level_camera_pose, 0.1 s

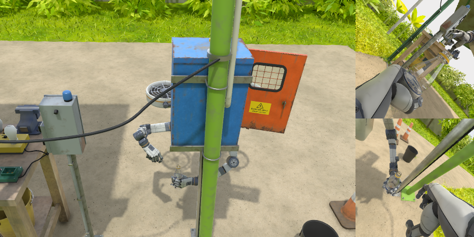R -117 1397 1479, 1 100 -1, 91 -1 -42, 39, tips 15 10 115, 15 84 116, 7 44 74, -10 40 66, -21 39 60. L 19 1584 1518, -85 -1 52, 51 14 85, 22, tips 15 -23 123, 20 -66 124, 4 -53 124, -13 -56 120, -28 -88 109. Camera 2029, 2 57 82, 100 -3 0
R471849620501600499591499458039t500500500i500500500m500500500r500500500l500500500 L505896629415499552551514585022t500500500i500500500m500500500r500500500l500500500

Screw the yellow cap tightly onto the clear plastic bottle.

R471844620 L505891629415499552551514585006t500493499i501503499m500502499r500501500
